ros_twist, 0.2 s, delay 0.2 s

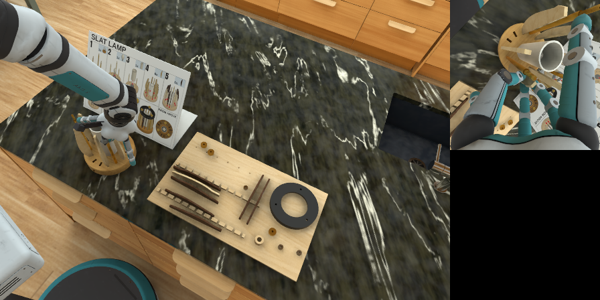R 493 144 176, -2 42 -91, 99 16 5, 5, tips 0 -11 147, 102 -33 139, 7 7 147, -6 7 148, -99 -32 140. Base. Camera 267 -443 954, 45 32 -83, 66 -75 7

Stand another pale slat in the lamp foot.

twist: {linear: {x: 0.000, y: 0.000, z: 0.000}, angular: {x: 0.00, y: 0.00, z: 0.00}}
gripper: {position: 0.008}
thumb: {thumb_x: 0.000, thumb_y: -0.007, thumb_z: 0.002}
index: {index_x: 0.000, index_y: 0.000, index_z: 0.000}
middle: {middle_x: 0.009, middle_y: 0.006, middle_z: 0.001}
ring: {ring_x: -0.009, ring_y: 0.006, ring_z: 0.002}
little: {little_x: 0.000, little_y: 0.000, little_z: 0.000}
cmd_vel: {linear: {x: 0.000, y: 0.000}, angular: {z: 0.00}}
